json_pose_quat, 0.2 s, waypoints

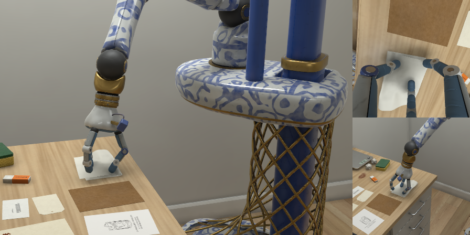R 184 602 780, 1 28 -96, 86 49 15, 56, tips 0 -35 146, 32 18 147, -31 19 147. Camera -562 1726 1362, 41 -86 -32, -90 -44 2
{"arm": {"position": [0.184, 0.602, 0.780], "rotation": [0.067, -0.488, -0.861, -0.126], "gripper": 0.056, "thumb": [0.000, -0.035, 0.146], "index": [0.032, 0.018, 0.147], "middle": [-0.031, 0.019, 0.147]}}

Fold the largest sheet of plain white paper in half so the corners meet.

{"arm": {"position": [0.182, 0.598, 0.777], "rotation": [0.014, -0.494, -0.861, -0.122], "gripper": 0.062, "thumb": [0.000, -0.043, 0.148], "index": [0.032, 0.019, 0.146], "middle": [-0.033, 0.018, 0.147]}}
